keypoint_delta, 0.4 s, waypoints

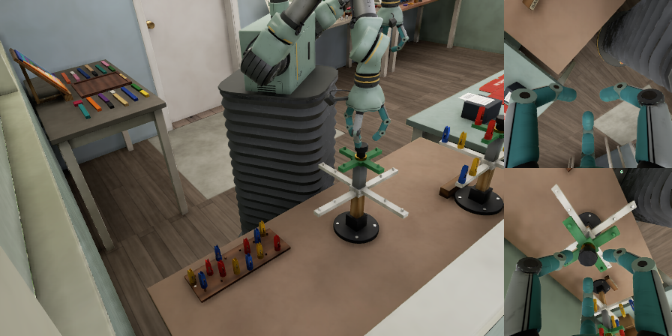R 246 498 859, 0 100 0, 53 0 85, 52, tips 0 -34 146, 30 16 146, -30 17 146. L 436 416 1310, 0 100 0, -94 0 -34, 38, tips 0 27 132, 23 -13 132, -23 -13 132. Base. Camera 829, -6 55 83, 99 10 0

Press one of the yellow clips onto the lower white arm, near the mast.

R508480497497500496502501504t500500500i500501500m500501500 L500500500504500502495500499t500501500i500500500m500500500 B500500500
